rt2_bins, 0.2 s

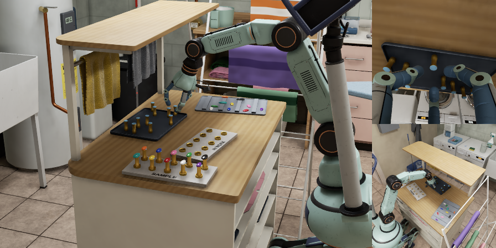R 574 -80 938, 36 -5 -93, 43 90 12, 38, tips 0 -27 146, 23 14 147, -23 14 147. Base. Camera -60 1735 1600, 29 -89 -36, -95 -31 0

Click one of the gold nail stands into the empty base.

0 141 125 124 128 124 126 186 128 128 128 128 128 128 128 128 128 128 128 128
